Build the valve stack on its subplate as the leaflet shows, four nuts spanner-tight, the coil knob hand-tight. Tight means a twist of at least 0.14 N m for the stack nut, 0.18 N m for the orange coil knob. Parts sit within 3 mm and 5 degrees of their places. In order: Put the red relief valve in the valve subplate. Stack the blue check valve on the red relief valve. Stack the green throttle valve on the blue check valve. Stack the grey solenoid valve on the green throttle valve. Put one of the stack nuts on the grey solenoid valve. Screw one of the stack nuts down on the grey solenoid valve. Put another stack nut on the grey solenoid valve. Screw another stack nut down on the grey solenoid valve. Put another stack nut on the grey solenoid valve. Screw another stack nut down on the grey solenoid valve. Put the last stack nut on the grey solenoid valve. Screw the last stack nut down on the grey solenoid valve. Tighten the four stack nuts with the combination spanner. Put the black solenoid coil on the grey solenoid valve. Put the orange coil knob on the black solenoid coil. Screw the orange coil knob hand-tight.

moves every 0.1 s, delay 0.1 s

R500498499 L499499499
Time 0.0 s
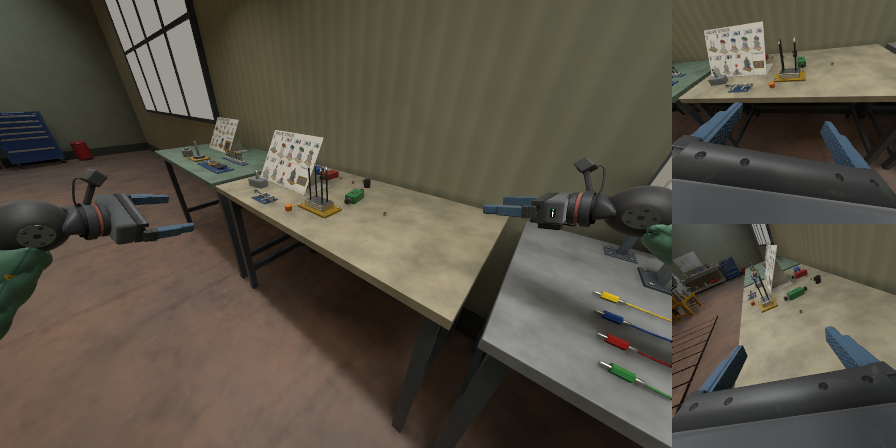C530 R601559377441529576580508559110e694592236 L406562372550530581574534442110e330633251 E498530

R500497499 L499498499
R499495499e501492501 L500495499e500496502
R499491499e501488501 L500491499e501492501
R499486498e501483501 L499487498e501488501
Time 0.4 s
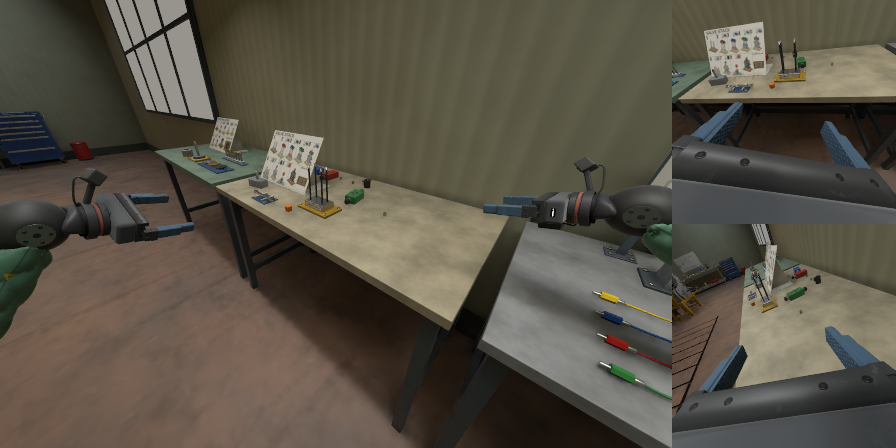C530 R601559377441529576580508559110e694592236 L407562372550530581574534442110e330633251 E498530

R500483498e501480501 L499484498e500485501
R500479499e501476502 L499479499e500481502
R499476499e501473502 L500476499e500477502
R499473499e501471502 L500474499e499475503
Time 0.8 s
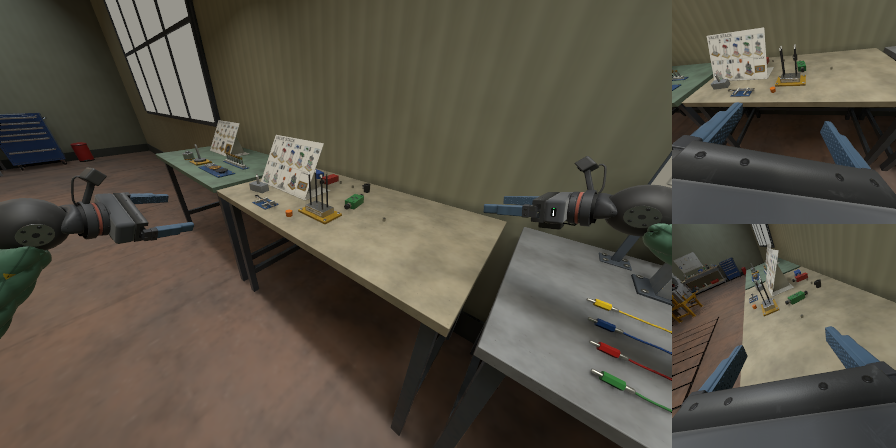C530 R601559377441529576580508559110e694593236 L406562372550530581574534442110e330634251 E498530

R499471499e502470503 L499472499e498474504
R500474499e502472502 L499475499e499477503
R500477499e501474501 L499478499e500479502
R499478498e501475501 L500479499e501480501
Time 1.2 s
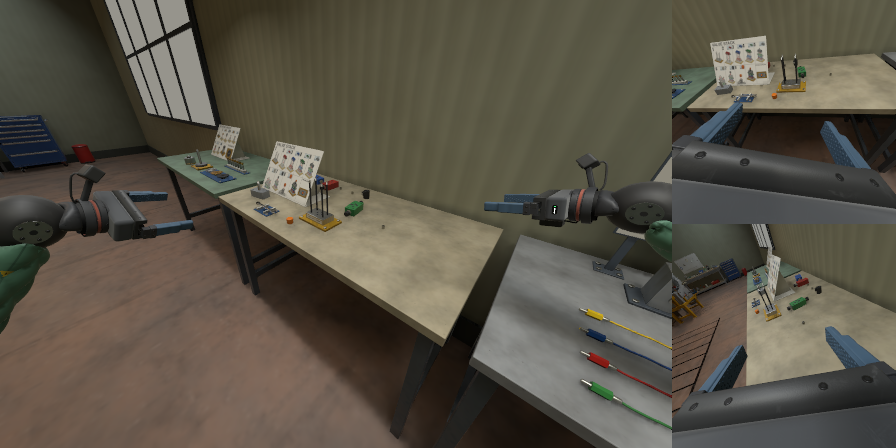C530 R601557377441529576580508559110e694590237 L406560372550530581574534442110e329632252 E498530

R499477498e501474501 L500478499e501479501
R499477499e501473501 L499477498e501478501
R500477499e501473502 L499476498e500478501
R500476499e501473502 L499476499e500477502
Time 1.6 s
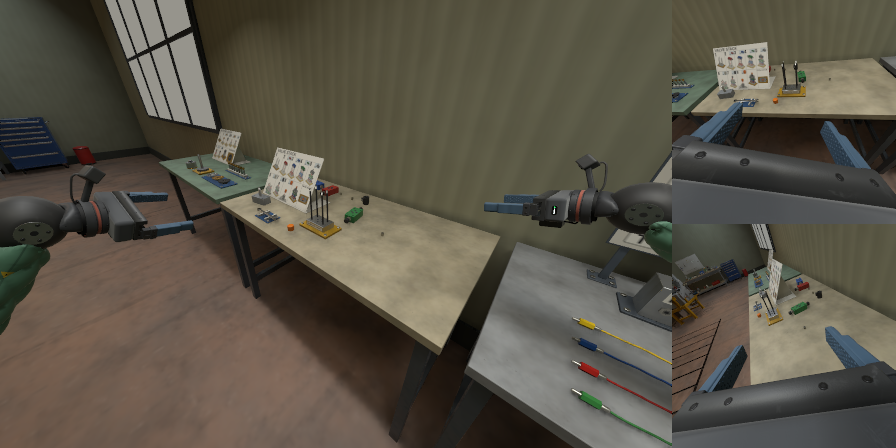C530 R601558377441529576580508559110e694592237 L406561372550530581574534442110e329633252 E498530

R499475498e501472502 L499476499e500477502
R499476498e501473501 L499477499e500478502
R499478499e501474501 L500479499e501480501
R500477499e501473502 L500478499e501479502
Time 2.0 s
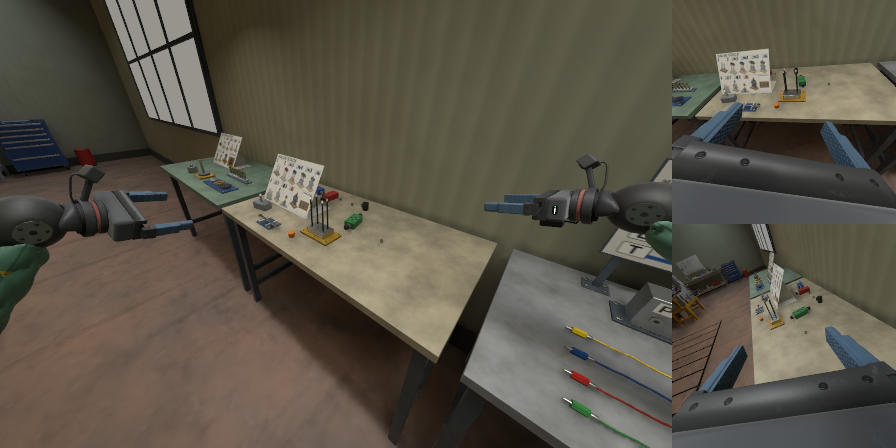C530 R601557377441529576580508559110e694592237 L406560372550530581574534442110e329633252 E498530

R500475499e501472502 L499476498e500477502
R499477498e501473502 L499477498e500478502
R499477498e501473501 L499478499e500479501
R499477498e501473501 L499478499e500479502
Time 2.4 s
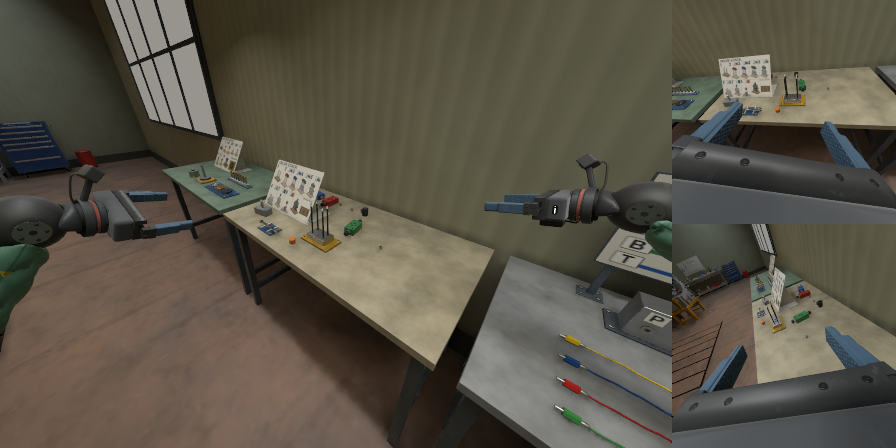C530 R601557377441529576580508559110e694591236 L406560372550530581574534442110e329632252 E498530

R499478499e501474502 L499478499e500479502
R499478499e501473502 L500477499e500479502
R500476499e501473502 L500477499e501478502
R500477498e501473501 L499478498e501479501
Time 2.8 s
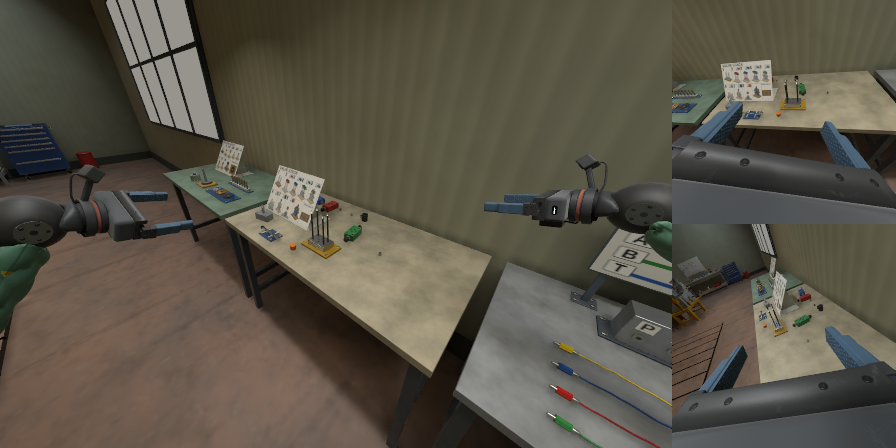C530 R601558377441529576580508559110e694592237 L407560372550530581574534442110e329633252 E498530

R499476498e501472502 L499477498e500478502
R499477498e501472502 L499477498e500478502
R499476499e501472502 L499477499e500477502
R499477499e501472502 L499477499e500478502
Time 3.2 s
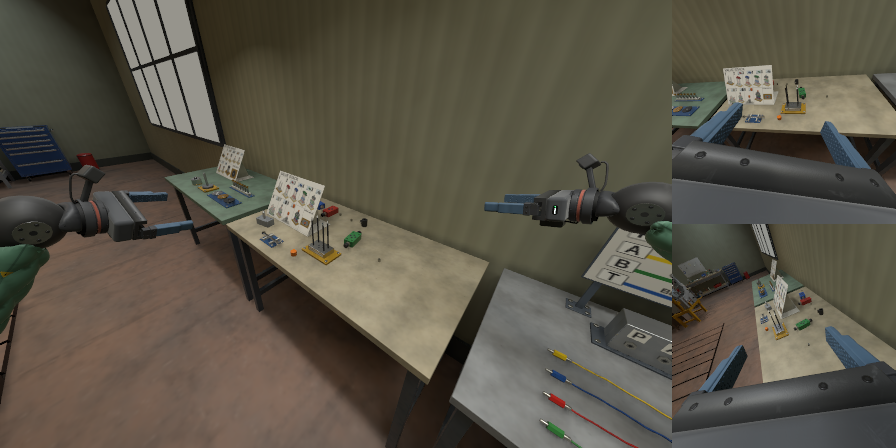C530 R601558377441529576580508559110e694592236 L406561371550530581574534442110e329633252 E498530

R500476499e501472502 L499477499e500478502
R500477498e501473502 L499478498e500479502
R499477498e501473502 L499478498e500479502
R499480498e501474501 L499480498e501480501
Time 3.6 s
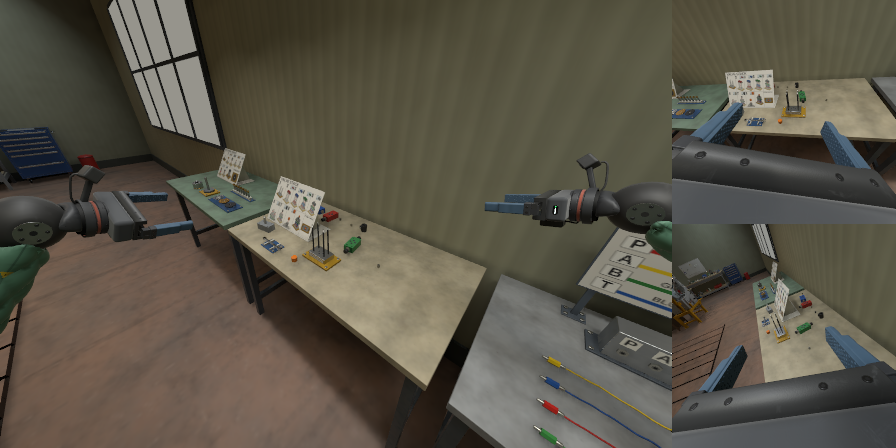C530 R601557377441529576580508559110e694592236 L406560371550530581574534442110e329633251 E498530

R499483498e501476500 L499483499e502482500
R499486498e501480501 L500487499e503486500
R499490499e501485502 L500490499e502491501
R500494499e501489503
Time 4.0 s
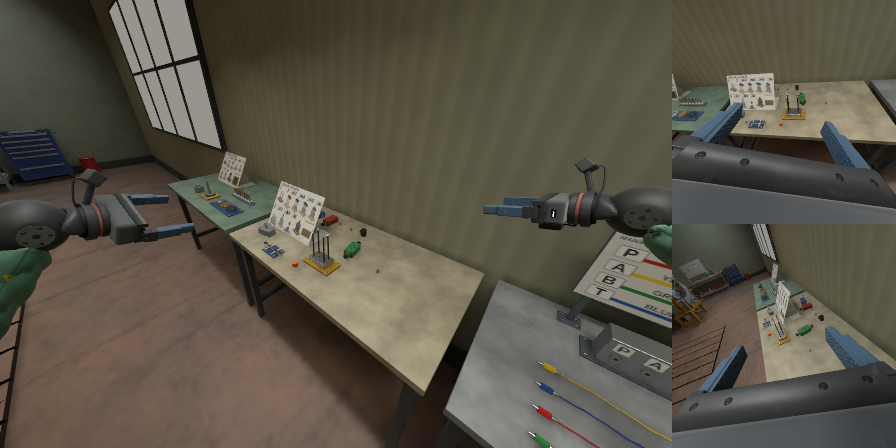C530 R601559377441529576580508559110e693593236 L407562372550530581574534442110e330634251 E498530

hold
hold
hold
R499498498
L499498498
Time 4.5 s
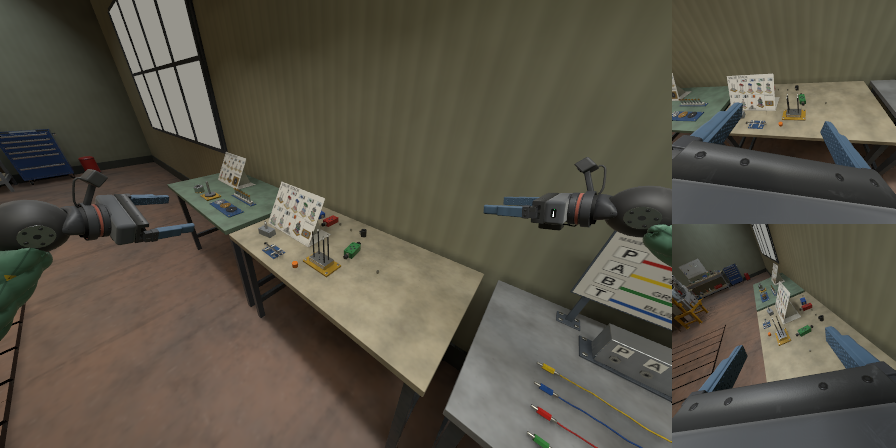C530 R601559377441529576580508559110e693592236 L407562372550530581574534442110e330633251 E498530

B501501499
B504504498
B508509496
L497500500 B511513494
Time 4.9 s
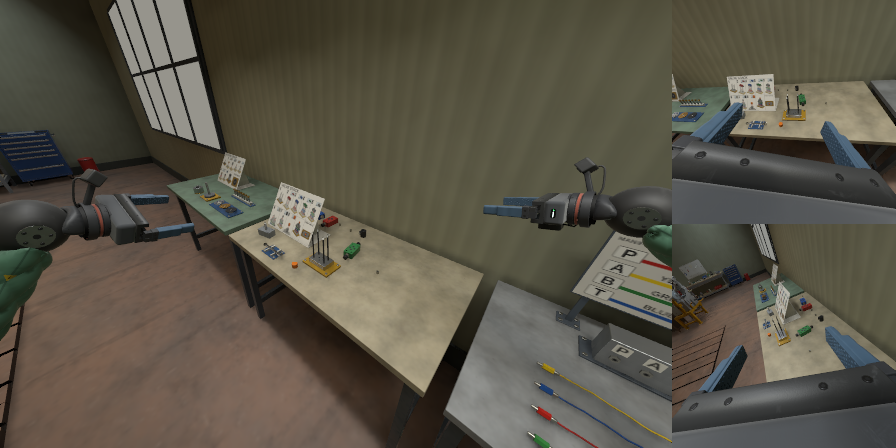C530 R601559377441529576580508559110e693592236 L406562372550530581574534442110e330633251 E498530

B515517492
B519520490
B522524488
B526528487
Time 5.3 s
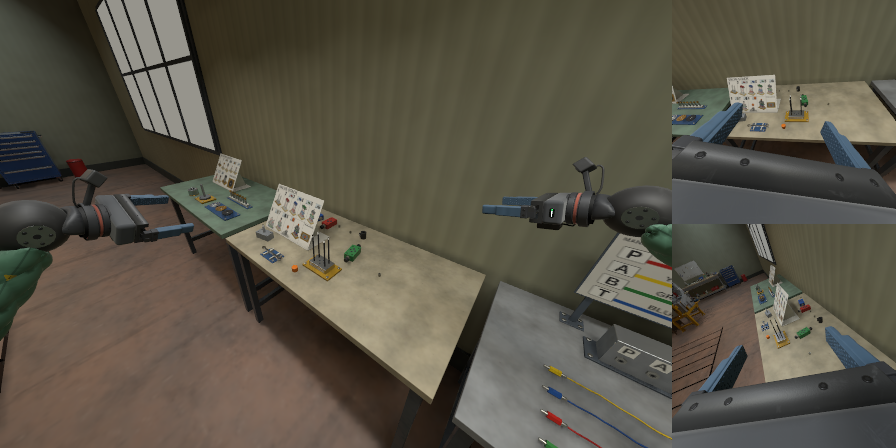C530 R600559377441529576580508559110e695591236 L406562372550530581574534442110e331633249 E498530

B530532485
B532535483
B535538482
B538541481
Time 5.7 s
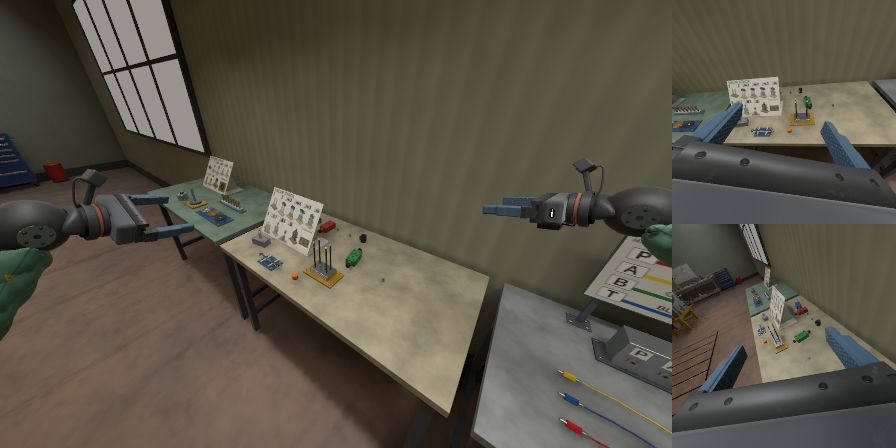C530 R600559377441529576580508559110e695591236 L406562372550530581574534442110e332633248 E498530

B540543479
B543547477
B544548477
B547550476
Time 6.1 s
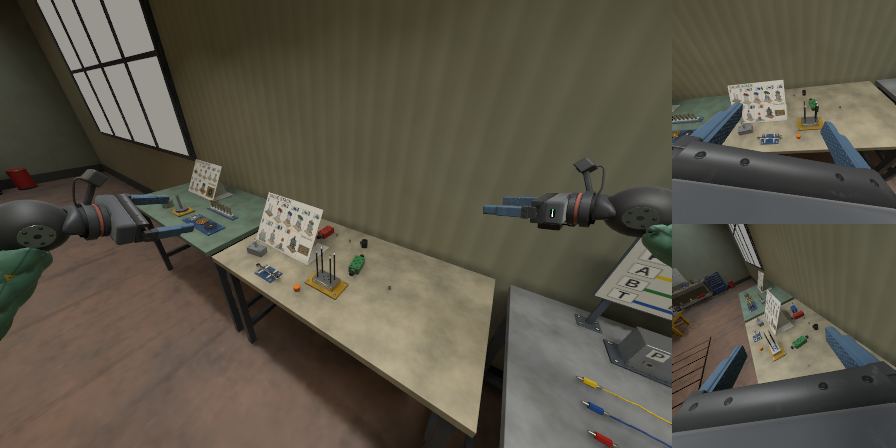C530 R601559377441529576580508559110e696591236 L406562372550530581574534442110e332633247 E498530

B549552475
B549552475
B551554474
B551554474
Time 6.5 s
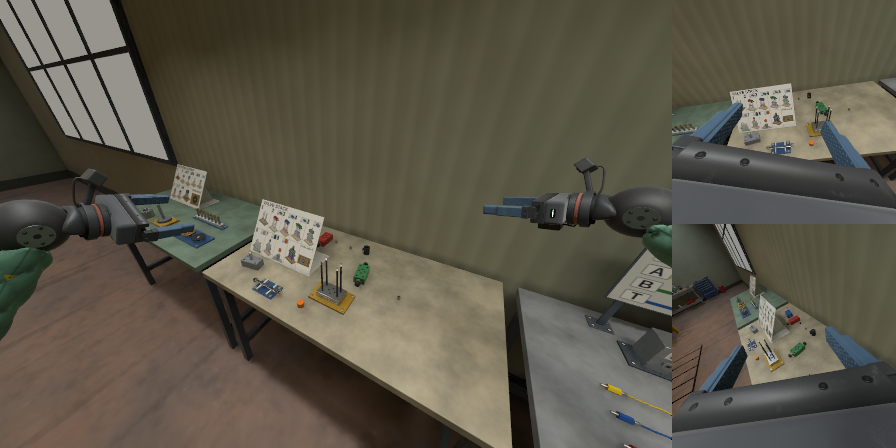C530 R601559377441529576580508559110e696592236 L406562372550530581574534442110e333633247 E498530

B551554474
B552555473
B550553474
B549553474
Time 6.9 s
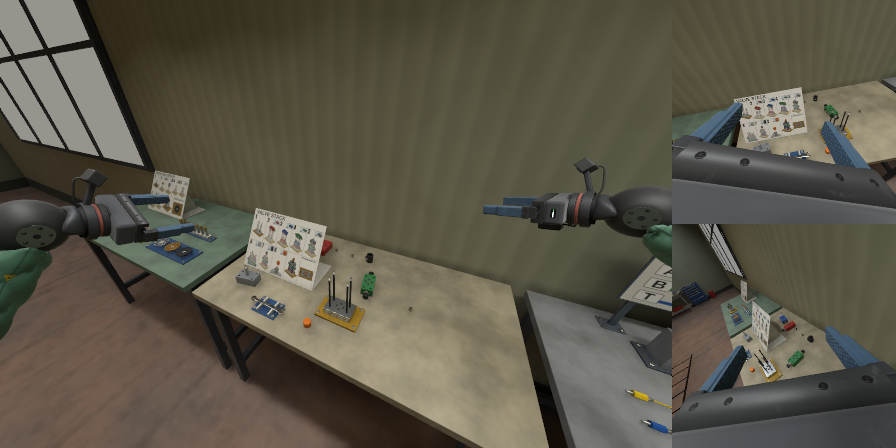C530 R601559377441529576580508559110e697592235 L407562372550530581574534442110e333633247 E498530

B548552475
B548552475
B547550476
B545548477
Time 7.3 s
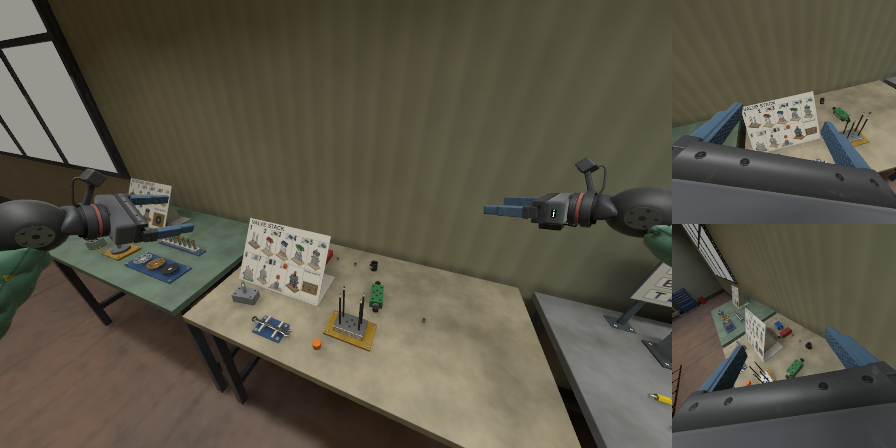C530 R601559377441529576580508559110e696592235 L407562371550530581574534442110e333633247 E498530

B543546478
B541544479
B538541480
B535538481
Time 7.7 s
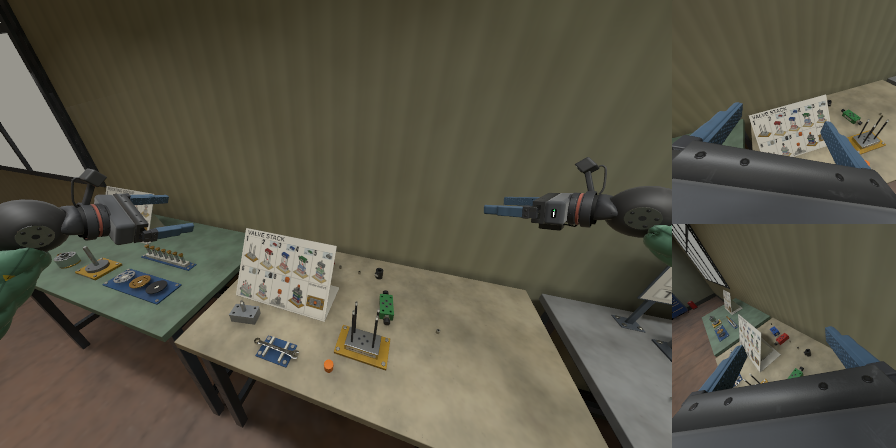C530 R601559376441529576580508559110e696592235 L407562371550530581574534442110e333633247 E498530

B532535483
B529532485
B527529486
B523524488
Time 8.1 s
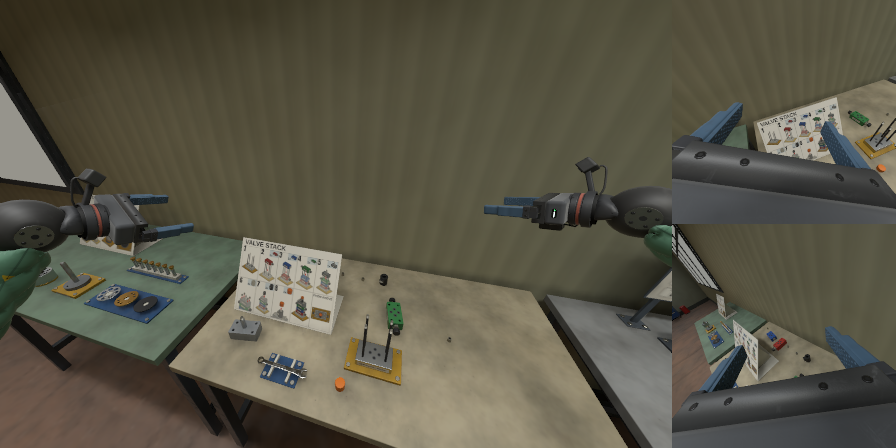C530 R601559376441529576580508559110e695592235 L407562371550530581574534442110e332633248 E498530

B519521490
B515517492
B512512494
B508509496
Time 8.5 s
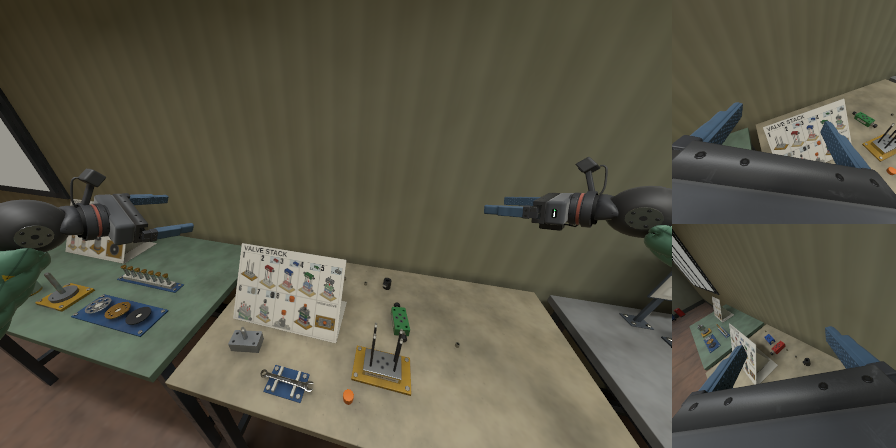C530 R601559376441529576580508559110e695592235 L407562371550530581574534442110e331633249 E498530

hold
hold
hold
hold
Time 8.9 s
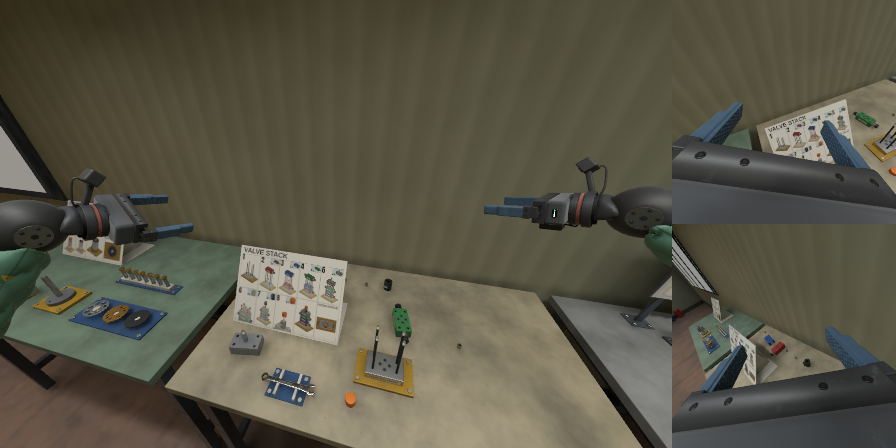C530 R601559376441529576580508559110e694592235 L407562371550530581574534442110e330633250 E498530

hold
hold
hold
hold
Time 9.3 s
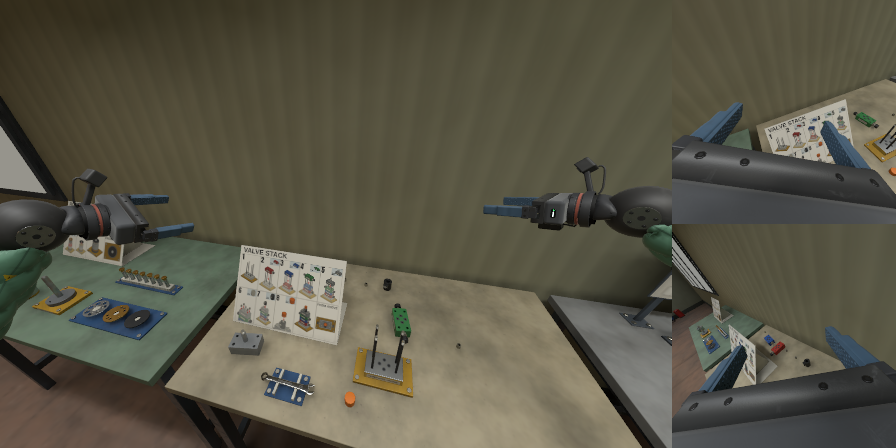C530 R601559377441529576580508559110e693592236 L406562372550530581574534442110e330633251 E498530

hold
hold
hold
E498503
E487521
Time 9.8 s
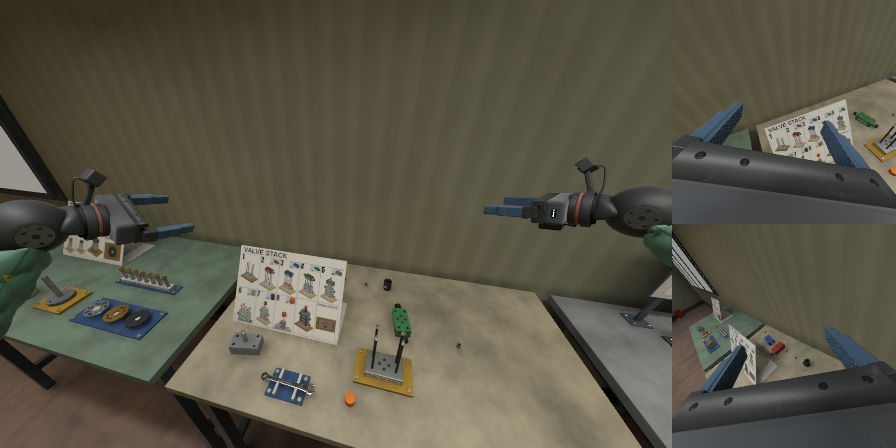C530 R601559377441529576580508559110e693592236 L406562371550530581574534442110e330633251 E498530

E471549
E455576
E450584
E458571
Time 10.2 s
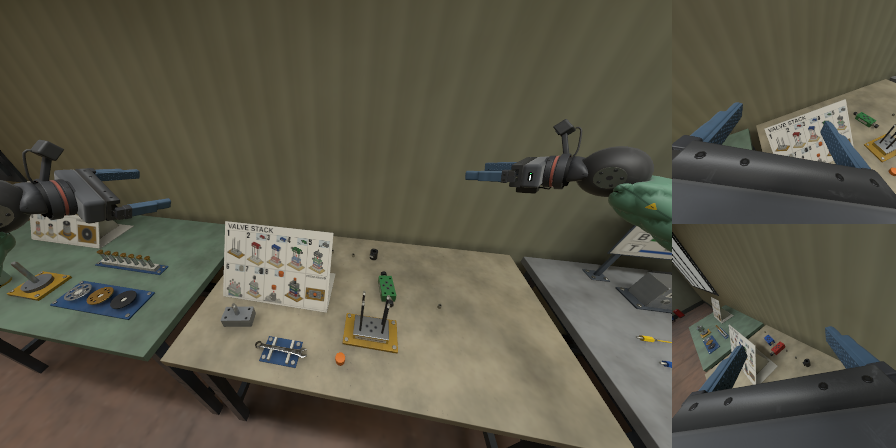C539 R587556386435529570575508566110e692588254 L394559363542530586579534449110e329630236 E493539

hold
hold
hold
hold
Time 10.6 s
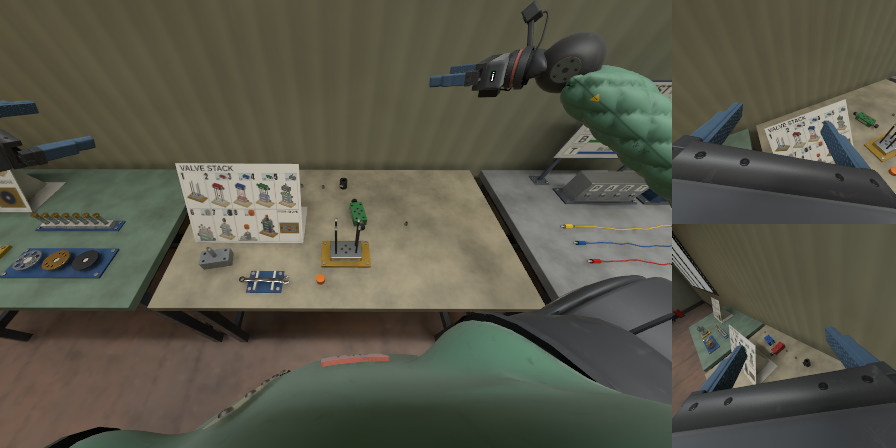C552 R564551399426529560565508576110e686583284 L376554350530530591585534461110e329625215 E485552

hold
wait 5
R499500499
R499500499499500501500
R498501499e500496504
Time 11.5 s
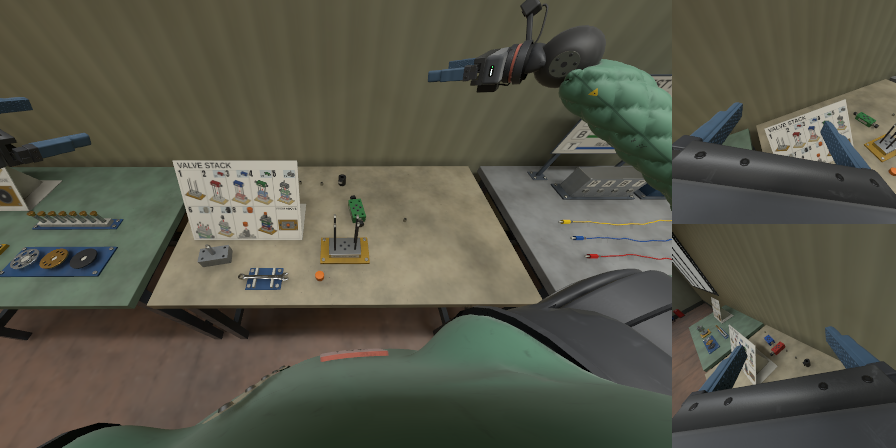C553 R563551400425529560564508576110e686583284 L375554349530530591586534461110e329625214 E485553

R498501499498500501500e499498505
R498502499e499498505
R497502499498500501500e499497505
R497503499498499501500e499499505
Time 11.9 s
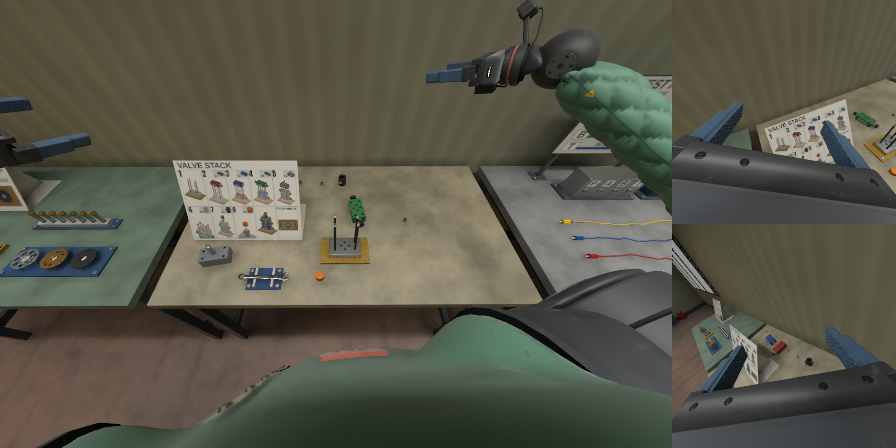C553 R562552400425529559564511576110e685585286 L375554349530530591586534461110e329625214 E485553

R497502500497499501500e499496507
R496503500497500501500e499498507
R495504499497500501500e499499506
R495505499497500502500e498499506
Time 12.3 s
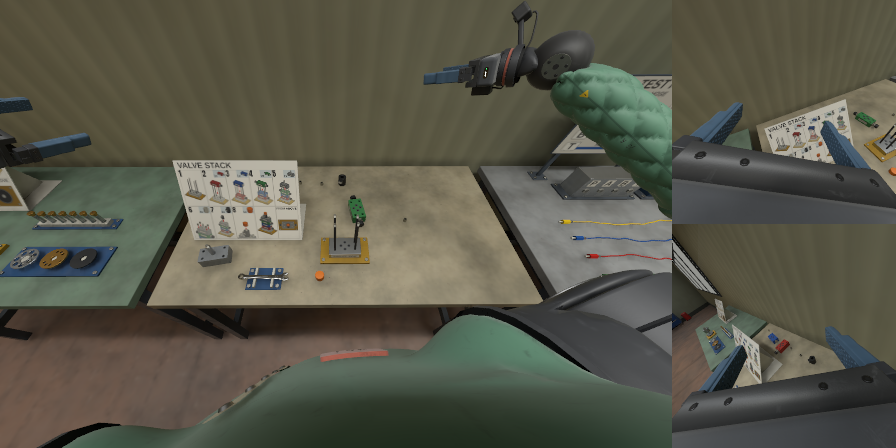C553 R561554401424530558563515576110e685586287 L375554349530530591586534461110e329625214 E485553

R495504500497499502500e498499507
R494504500496499502500e498498509
R493505500496499502500e497498510
R492506500496499502500e497500509
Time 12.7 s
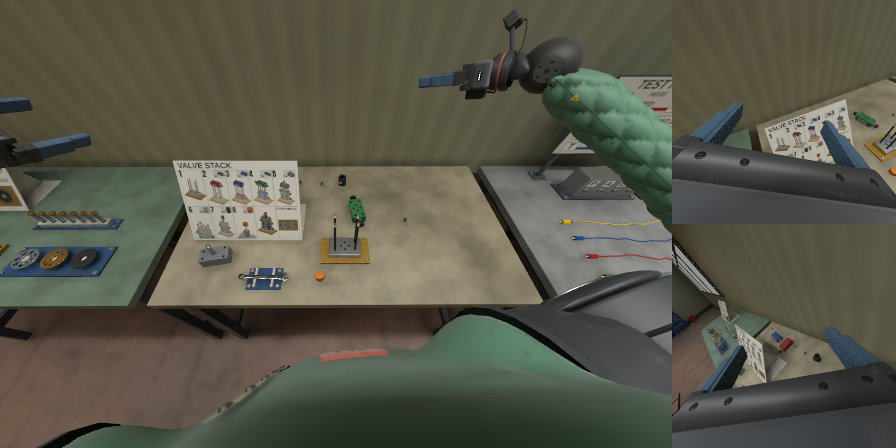C553 R559556402423531555562521575110e683588289 L375554349530530591586534461110e329625214 E485553

R492506499496499502500e496502509
R491507499495499502500e496503510
R490507500495499502500e495500513
R490506500495499502500e495502512
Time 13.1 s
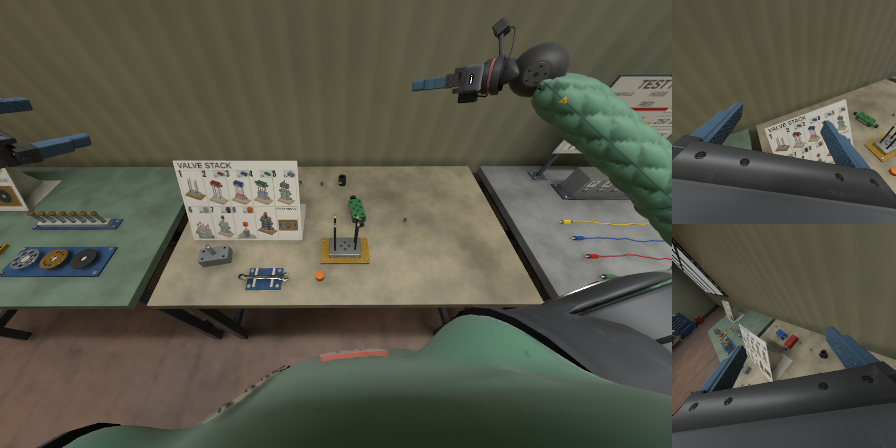C553 R555560402421532552560528575110e682590292 L375554349530530591586534461110e329625214 E485553

R489506500495499501500e495502513
R488507499494499501500e494503514
R487507499494498502500
R486507499494498502500
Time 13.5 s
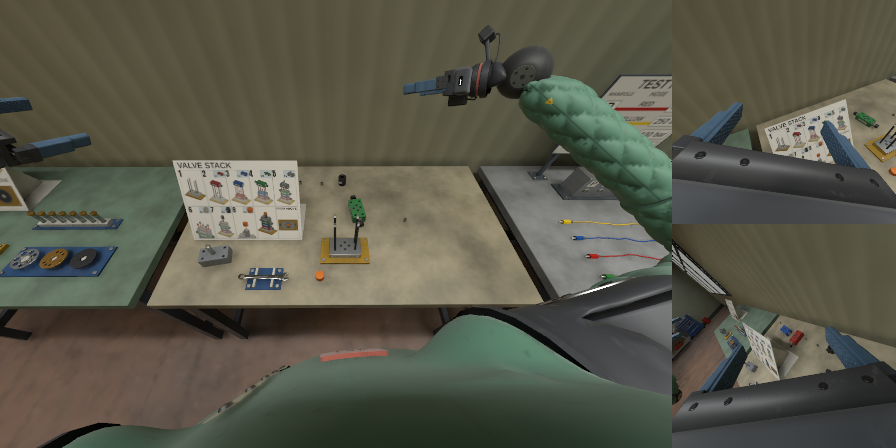C553 R550563403420535548559535573110e680591296 L375554349530530591586534461110e329625214 E485553

R486507499495498502500
R485507499494498501500
R484507498494498501500
R483506498494498501500e489507518
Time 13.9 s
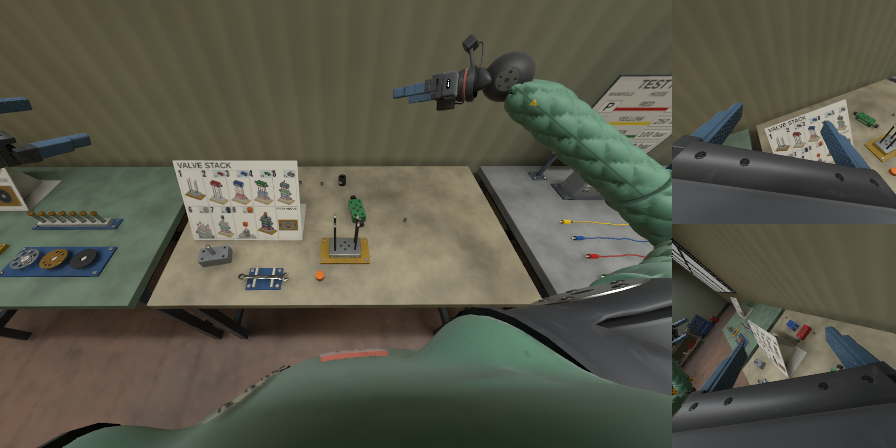C553 R544567403417536543555543571110e677592301 L375554349530530591586534461110e329625214 E485553

R482508498493498501500e488508519
R482507498493497501500e489505519
R481507497493497501500e488504520
R481506497494497500500e488504520
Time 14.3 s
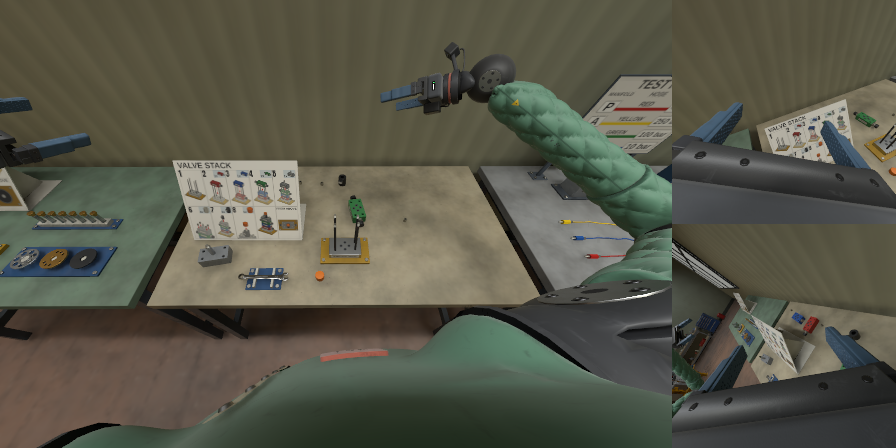C553 R537571403415539536552551568110e674593308 L375554349530530591586534461110e329625214 E485553

R480507496494497500500e486504521
R479506496493497499500e486504522
R479506496493498499500e486502522
R480506496493498499500e487500521
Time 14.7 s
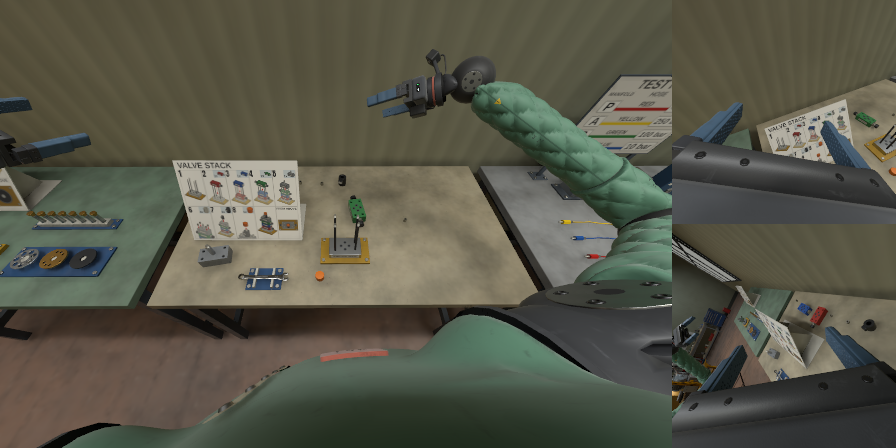C553 R528574402414542528550557565110e670593315 L375554349530530591586534461110e329625214 E485553

R479507495493497499500e486499522
R479506495494497498500e486498522
R478506494494497498500e485497523
R479505494494497497500e485495523
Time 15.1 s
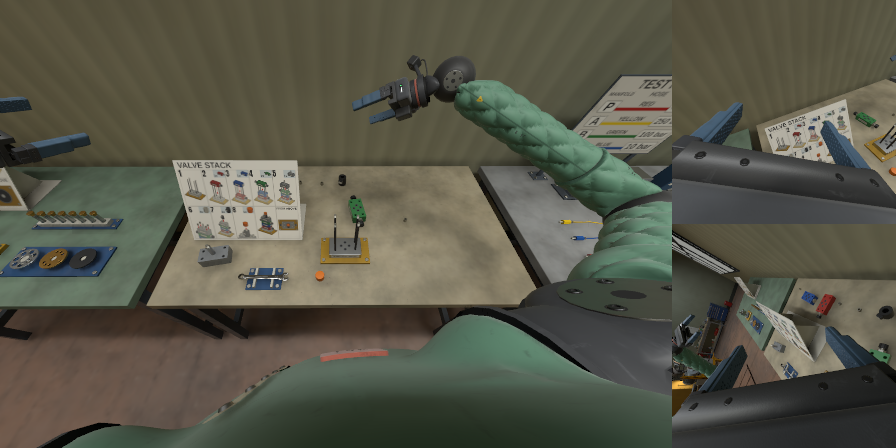C553 R519577401414547520548563561110e666591323 L375554349530530591586534461110e329624214 E485553

R480506494494497497500e485495522
R481506494494497496500e485493522
R481507493494497496500e485492522
R482506493494498496500e484491522
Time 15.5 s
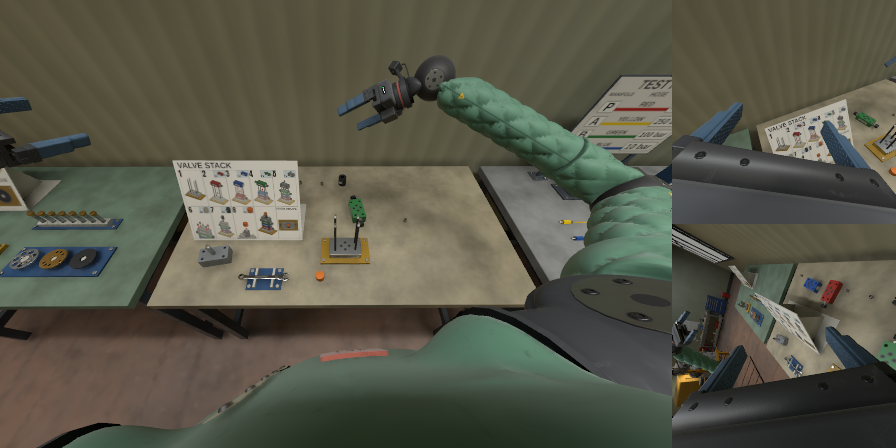C553 R510581399415552512549566557110e661588331 L376554349530530591586534461110e330625213 E485553

R483506494494498495500e486490521
R484505494494498495500e486486521
R484506493494498494500e485486521
R486506493495499494500e484487520
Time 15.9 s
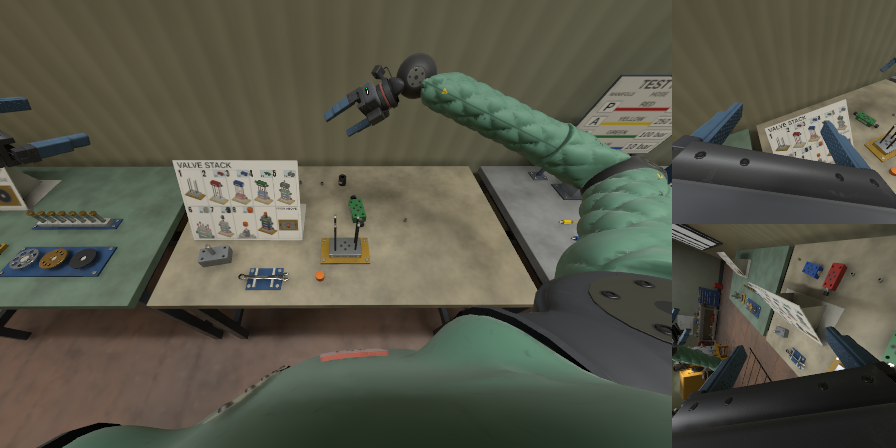C553 R502584396419558504551567553110e656582339 L376554349530530591586534461110e330624213 E485553

R487506494495499494500e486485519
R489506495495499494500e487482518
R490506495496499493500e486482518
R492506495496499493500e486481517
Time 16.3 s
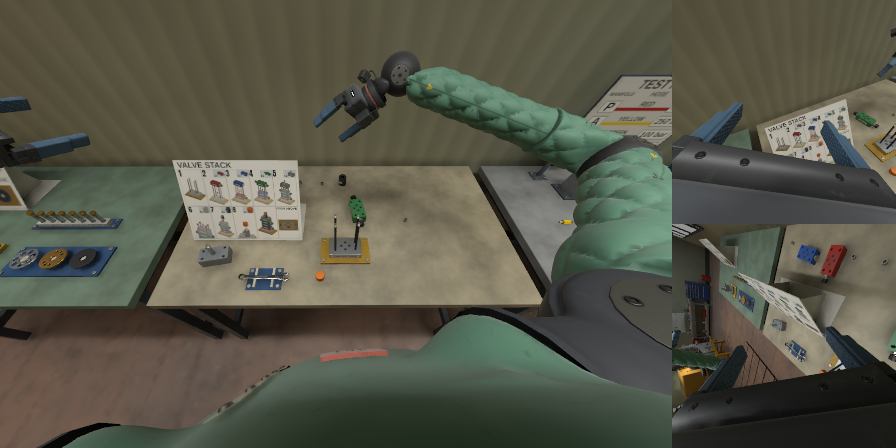C553 R496587394424565498556567549110e652575346 L376554349530530591586534461110e330624213 E485553

R493506496496500493500e486481516
R495506497496500492500e485479516
R496506497497501492500e485480515
R498506497497501492500e488477513
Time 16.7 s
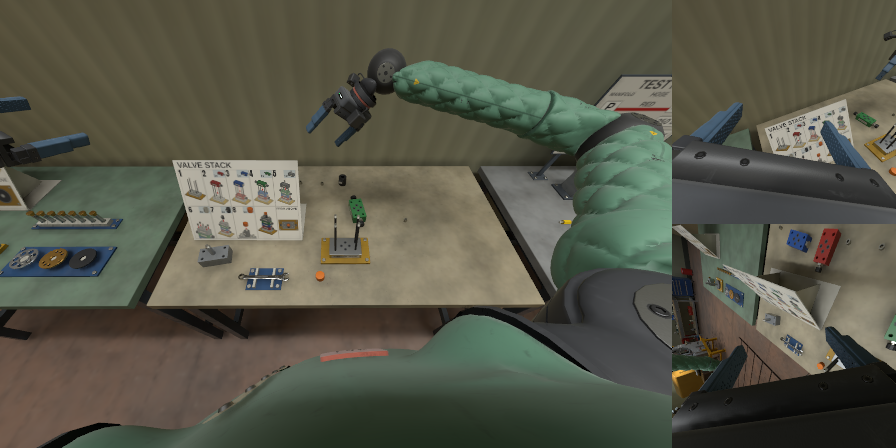C553 R493590393432573494563563545110e648566351 L376554349530530591586534461110e330625213 E485553

R500506498497501492500e488478512
R502504500497501492500e489476511
R503505500498502492500e489477510
R504504501498503491500e489478510
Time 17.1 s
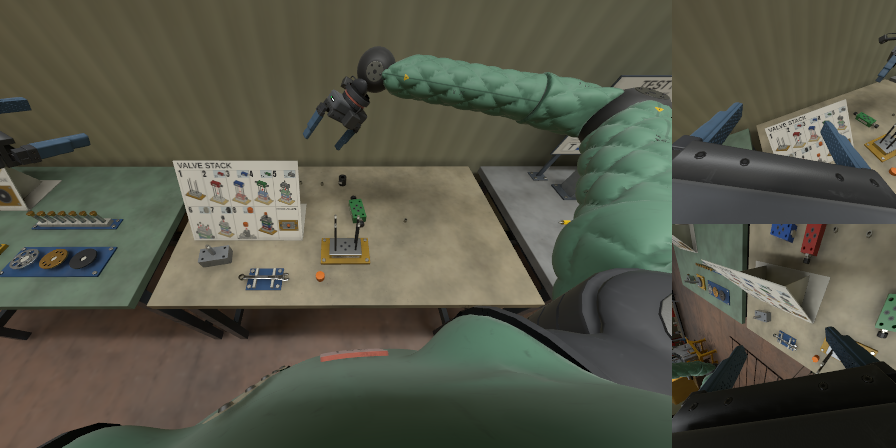C553 R492593393441580491571557541110e644555355 L376553349530530591586534461110e330624213 E485553

R505503501498503491500e488476509
R507504502498503491500e489476508
R509503503499503492500e490475506
R510503503499503492500e491476505
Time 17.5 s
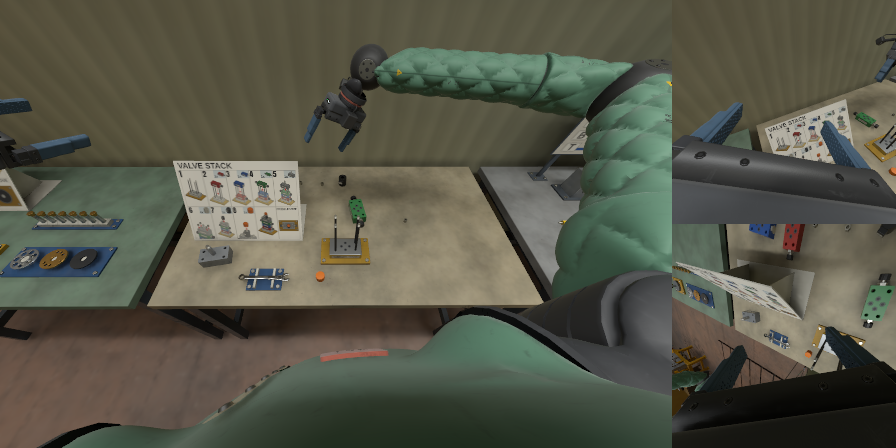C553 R494596393451587491579549536110e641546358 L376554349530530591586534461110e330625213 E485553

R511501504499503492500e490478505
R512500505499504492500e491477504
R513501505499504492500e492478503
R514500505499504492500e490476503
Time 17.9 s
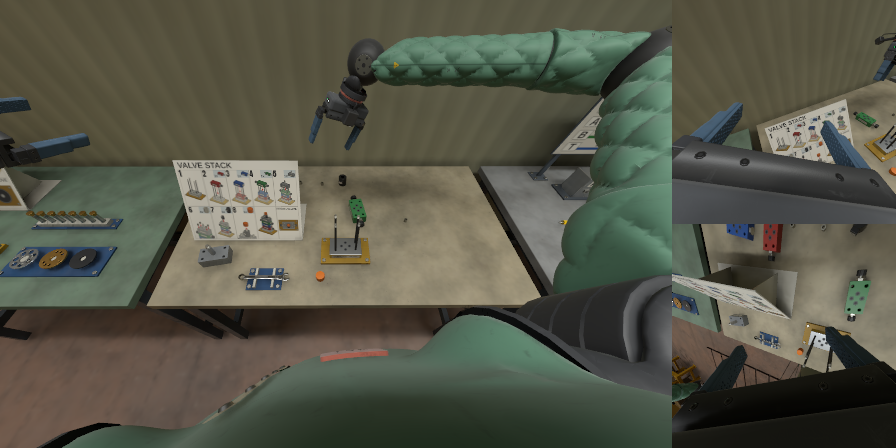C553 R498597396461592492586540531110e639535358 L376554349530530591586534461110e330625213 E485553

R515499506500504492500e491476502
R515498506500505493500e492478501
R516498506500505493500e493479500
R517497506500505493500e492479500
